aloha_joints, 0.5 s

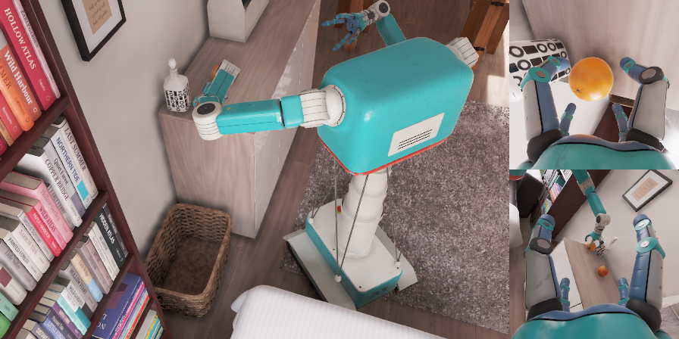R joints 36 17 -2 100 105 -85 41, 431 -77 1068, -15 99 -7, 99 15 2, 126, tips 0 -73 123, 72 0 123, 0 72 123, -72 0 123. L joints 44 69 -50 103 49 -78 131, 515 438 857, 39 27 -88, -1 -95 -30, 93, tips 0 54 123, 53 0 123, 0 -53 123, -53 0 123. Torso joints 417. Camera -793 877 2072, 58 -28 -76, -45 -89 -1
[0.771, 1.208, -0.872, 1.806, 0.848, -1.365, 2.285, 0.74, 0.000, 0.054, 0.123, 0.053, 0.000, 0.123, 0.000, -0.053, 0.123, -0.053, 0.000, 0.123, 0.620, 0.305, -0.032, 1.751, 1.829, -1.482, 0.709, 1.00, 0.000, -0.073, 0.123, 0.072, 0.000, 0.123, 0.000, 0.072, 0.123, -0.072, 0.000, 0.123, 0.417]

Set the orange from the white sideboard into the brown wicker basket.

[0.752, 1.162, -0.893, 1.707, 0.809, -1.294, 2.252, 0.74, 0.000, 0.054, 0.123, 0.054, 0.000, 0.123, 0.000, -0.054, 0.123, -0.054, 0.000, 0.123, 0.622, 0.306, -0.032, 1.752, 1.829, -1.482, 0.711, 1.00, 0.000, -0.073, 0.123, 0.072, 0.000, 0.123, 0.000, 0.072, 0.123, -0.072, 0.000, 0.123, 0.416]
